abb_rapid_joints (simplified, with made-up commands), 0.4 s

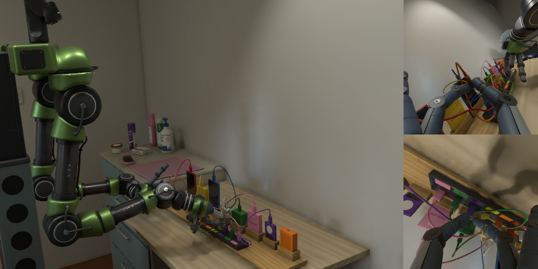R joints 0 -19 119 -46 -41 -95, 520 -263 77, 67 6 -74, -48 79 -37, 50, tips 0 -11 146, 12 102 130, -12 10 147. L joints 0 -17 102 81 -78 -45, 450 11 153, 62 -73 30, -46 -64 -61, 48, tips 0 10 146, 12 -103 128, -12 -6 144. Torso joints 583. Base. Camera -201 -1519 748, 46 86 -23, 88 -48 -5
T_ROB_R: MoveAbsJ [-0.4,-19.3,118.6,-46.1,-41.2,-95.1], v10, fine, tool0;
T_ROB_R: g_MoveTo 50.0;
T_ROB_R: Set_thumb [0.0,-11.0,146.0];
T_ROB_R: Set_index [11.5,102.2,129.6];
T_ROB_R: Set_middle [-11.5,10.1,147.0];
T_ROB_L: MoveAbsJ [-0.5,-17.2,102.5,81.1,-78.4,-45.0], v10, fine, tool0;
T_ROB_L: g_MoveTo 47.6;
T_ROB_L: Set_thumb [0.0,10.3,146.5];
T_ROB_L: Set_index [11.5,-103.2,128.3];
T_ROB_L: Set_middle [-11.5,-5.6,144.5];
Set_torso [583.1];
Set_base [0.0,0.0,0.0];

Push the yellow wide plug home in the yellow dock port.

T_ROB_R: MoveAbsJ [-2.1,-19.7,118.9,-47.8,-42.3,-93.3], v20, fine, tool0;
T_ROB_R: Set_thumb [0.0,-11.4,145.9];
T_ROB_R: Set_index [11.5,103.6,127.9];
T_ROB_R: Set_middle [-11.5,10.6,146.8];
T_ROB_L: g_MoveTo 32.1;
T_ROB_L: Set_thumb [0.0,0.6,143.2];
T_ROB_L: Set_index [11.5,-103.4,128.2];
T_ROB_L: Set_middle [-11.5,13.7,133.4];
